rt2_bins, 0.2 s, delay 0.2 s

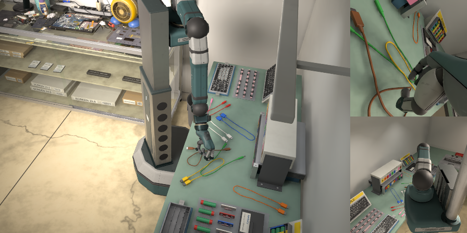R -44 -591 29, -34 -10 -94, 27 -96 0, 13, tips 17 27 106, 17 66 108, 6 43 74. Base. Camera -495 -1496 1255, 24 68 -69, 95 -33 0

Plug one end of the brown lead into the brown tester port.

0 146 146 145 131 101 100 222 128 128 128 128 128 128 128 128 128 128 128 128
